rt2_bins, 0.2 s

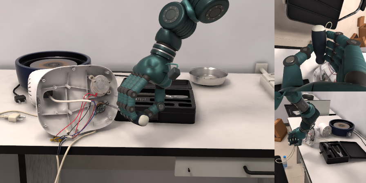R 399 397 117, -32 40 -86, -28 83 49, 24, tips 0 -23 145, 35 19 146, 12 19 146, -12 18 146, -35 16 146. Camera -571 403 510, 94 -1 -33, 0 -100 2

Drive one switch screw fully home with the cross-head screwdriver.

0 128 129 129 104 118 131 236 128 128 128 128 128 128 128 128 128 128 128 128 128 128 128
